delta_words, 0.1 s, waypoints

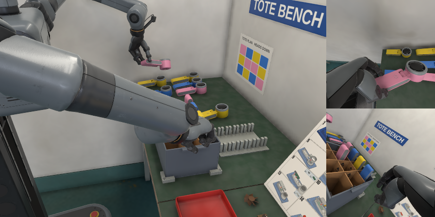R 99 439 552, 27 94 22, 74 -35 58, 18, tips 17 29 123, 25 64 124, 6 64 124, -13 41 66. L -87 396 1152, 45 87 -20, 65 -47 -60, 34, tips 16 -21 123, 26 -72 125, 6 -72 124, -13 -42 57. Base. Camera 1403, 0 50 87, 100 1 0

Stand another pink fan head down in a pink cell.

R away 1 tipaway 0 open 1t500499500i500499500m500500500r500500499 L right 24 up 104 near 65 tipnear 22 ccw 17 tipleft 2 close 14t504467489i499518495m500513495r500500500 B500500500
